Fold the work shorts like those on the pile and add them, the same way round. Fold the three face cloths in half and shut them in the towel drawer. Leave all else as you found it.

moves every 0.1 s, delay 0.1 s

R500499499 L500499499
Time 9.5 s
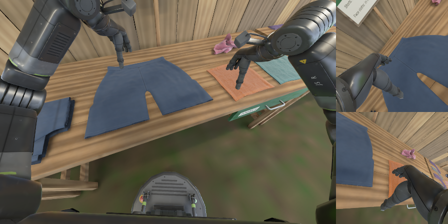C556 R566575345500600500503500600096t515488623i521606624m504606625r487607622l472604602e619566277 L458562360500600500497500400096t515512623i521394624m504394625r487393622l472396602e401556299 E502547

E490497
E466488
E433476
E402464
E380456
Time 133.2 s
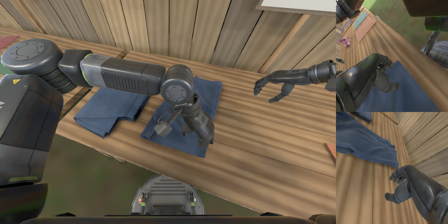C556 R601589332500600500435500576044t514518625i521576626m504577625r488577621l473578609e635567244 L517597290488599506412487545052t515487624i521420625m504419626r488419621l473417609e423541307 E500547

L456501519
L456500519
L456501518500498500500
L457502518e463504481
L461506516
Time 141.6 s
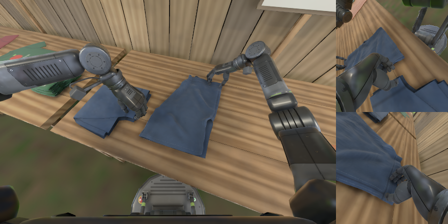C556 R568612375500600500410500543044t514517625i521576626m504577625r488577621l473578609e598580293 L463597314476597510410474536031t515476624i521430625m504430625r488429622l473428609e387542285 E500547

R500502499
R500502498
R500499499m500500501
hold
hold
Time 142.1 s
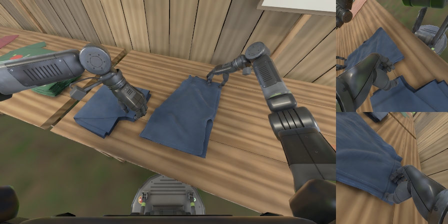C556 R568612375500600500410500543044t515518625i521576626m504576625r488577621l473578609e598580293 L463597314476597510410474536031t515476624i521430625m504430625r488429622l473428609e387542285 E500547

Ri500500499
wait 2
R502500498
R504500497
R507500496i500500501m499500500
R509500495t500498500
R511500495
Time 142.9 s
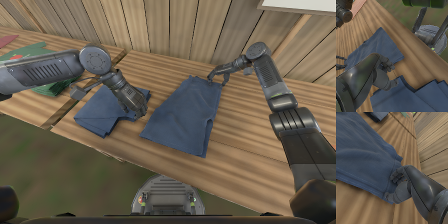C556 R569612374500600500410500543043t515518624i521577625m504577626r488577621l473578609e599580292 L464597314476597510410474536031t515476624i521430625m504430625r488429622l473428609e387542285 E500547

R511500495
R511501495
R510500495i500498500
R511500495500500500500m501499500
R511500495m501499499
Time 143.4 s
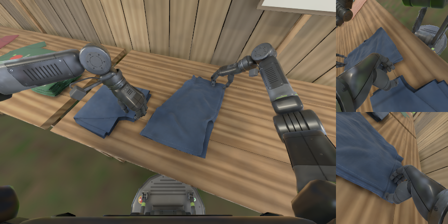C556 R574612372500600500410500543044t515518624i521577626m503576626r488577621l473578609e602581290 L463597314476597510410474536031t515476624i521430625m504430625r488429622l473428609e387542285 E500547

R510500495
R508500495i500498499
R507500496
R506500496t500498499
Rm500501501
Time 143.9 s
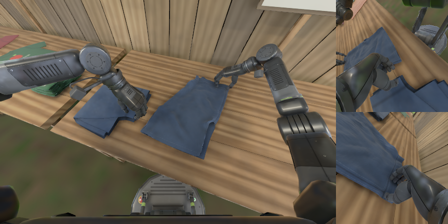C556 R578613371500600500410500543043t516518624i521576625m504575625r488577621l473578609e604581289 L463597314476597510410474536031t515476624i521430625m504430625r488429622l473428609e387542285 E500547

Rt499497500
hold
hold
hold
R500494499 L501498502500496499500
R500487499i500500501 L501497504500492498500
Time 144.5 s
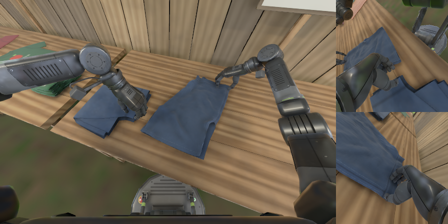C556 R579613370500600500410500543045t515516624i521576625m504576625r488577621l473578609e604581288 L464597314476597510410474536031t515476624i521430625m504430625r488429622l473428609e387542285 E500547

R500481499500501500500t500501501 L502495507500487497500
R499478499500503500500t500502500 L503494509501485497500
R499479499500506500500 L503494510501484496500
R499482499500508500500 L503494510501484496500
R499484499500509500500 L503494510500483496500
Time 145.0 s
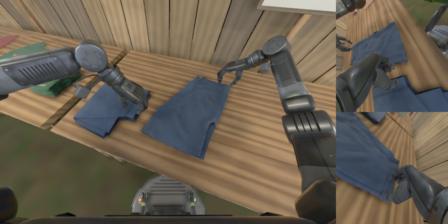C556 R579604370500600500412500548044t515517624i521576626m504576626r488577621l473578609e605578288 L465595319479598505403479514031t515476624i521430625m504430625r488429622l473428609e386542284 E500547

R498485499500509500500 L503494510500483496500
R497486498500509500500 L503494510500483496500e498495497
R497487498500509500500 L503494510501483496500
R497489498501509500500 L503494510501484497500
R497490498500509500500 L503495509501484497500
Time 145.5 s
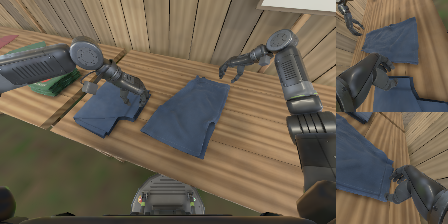C556 R578597370500600500422500563044t515517624i521576626m504576626r488577621l473578609e608578287 L467592325486599499403486482031t515476624i521430625m504430625r488429622l473428609e384541282 E500547

R497491497500509500500 L503494509500483496500
R497492497500509500500 L503494509500483496500
R496495497500508500500 L502495509501485496500
R496496498500507500500 L502495508501487497500
R497497498500506500500 L501496506501489498500
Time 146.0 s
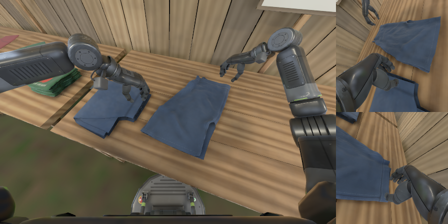C556 R576595369500600500431500572044t515517624i521576626m504576626r488577621l473578609e609578285 L469590329492600497409491459031t515476624i521430625m504430625r488429622l473428609e384540282 E500547

R498498498500505500500 L501496505500491498500
hold
hold
L500499499
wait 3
B500500499
B500502492
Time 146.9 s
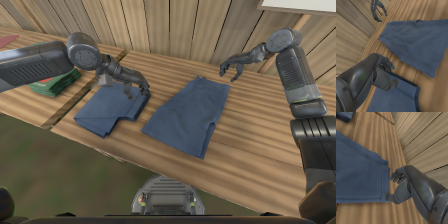C556 R576594369500600500435500576044t515517624i521576626m504576626r488577621l473578609e610578284 L469589331494600496414493450031t515476624i521430625m504430625r488429622l473428609e384540281 E500547

B501505479
R499498499 B502509464
B502512450
B502515440
B503516434
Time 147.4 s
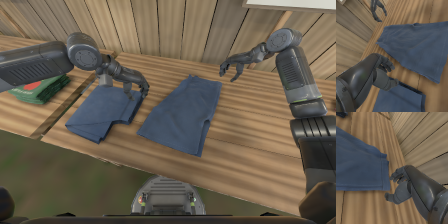C556 R576594369500600500435500576044t515517624i521576626m504576626r488577621l473578609e609578285 L469589331494600496414493450031t515476624i521430625m504430625r488429622l473428609e384540281 E500547

B504517430
B504517430
B503516432
B503515439
B502512449
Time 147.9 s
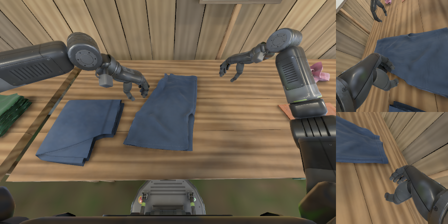C556 R576594369500600500435500576044t515517624i521576626m504576626r488577621l473578609e610578284 L469589331494600496414493450031t515476624i521430625m504430625r488429622l473428609e384540281 E500547

B501509461
B501506475
B501503490
hold
hold
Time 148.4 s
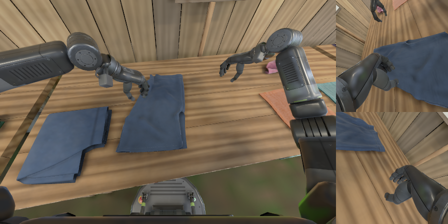C556 R576594369500600500435500576044t515517624i521576626m504576626r488577621l473578609e610578285 L469589331494600496414493450031t515476624i521430625m504430625r488429622l473428609e384540282 E500547

hold
hold
R490499502500502501500 L500499511500496499500t500506500i500494500m500494500r500495500l500494500
R479499507499504501500 L501499524499492498500r500494500
R468499511498506502500 L502500537498488497500
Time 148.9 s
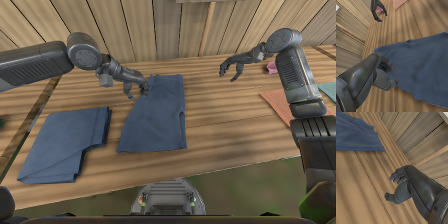C556 R575594369499600500436500577044t515517624i521576626m504576626r488577621l473578609e609579285 L469589332495600496415493448033t515477624i521429625m504429625r488428622l473427609e384540282 E500547

R462499514498507502500 L503501544498485497500m500498500
R460499515498508503500 L504501547498484497500e522498520
R459499515498509503500 L505500547498483497500
R460499515498509503500 L507500545498483497500
R460500516497509503500 L508502544498483496500
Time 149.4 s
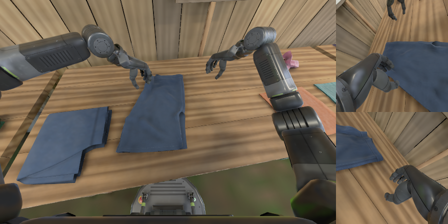C556 R557595376495600496446501584044t515517624i521576626m504576626r488577621l473578609e598579293 L471590353501600491429495429043t515482624i521424625m504424625r488423622l472422609e393540291 E500547

R460500517497509503500 L508503543499483496500
R460500517498510504500 L508503542499483497500e529502518
R460500517498510504500 L510503540499483497500e532501518
R461501518498510504500 L511504539498483496500e535504519
R463504518497510503500 L512509539498483496500e537508517
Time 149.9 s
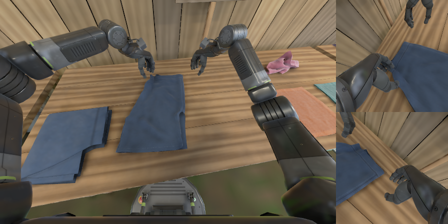C556 R536595385488599492460502592044t515517624i521576626m504576626r488577621l473578609e583577301 L476592375510599489452495412043t515482624i521424625m504424625r488423622l472422609e407541300 E500547

R465509518497510504500 L512515537498484496500e540512517
R470515516497508504500 L512520532498487496500e538515513
R476519513497507504500 L512525526499489496500
R482519510498505503500 L510523519499491497500
R487514508499504502500 L508518514500493498500
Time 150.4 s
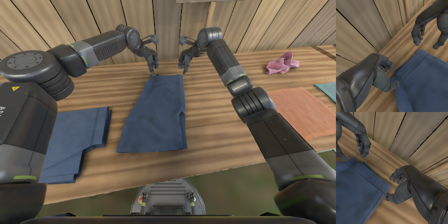C556 R519602394479597488475507597044t515517624i521576626m504576626r488577621l473578609e565573306 L483602393521597488476493403043t515482624i521424625m504424625r488423622l472422609e428549308 E500547

R493507503 L504509507500496499500
hold
hold
R500499499
hold
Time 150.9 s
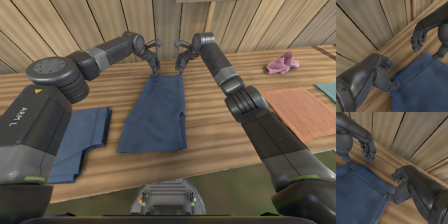C556 R516605395478597488477507597044t515517624i521576626m504576626r488577621l473578609e563573307 L484605396523597488481493402043t515482624i521424625m504424625r488423622l472422609e431551308 E500547

hold
hold
hold
R501498498 L501499498
hold
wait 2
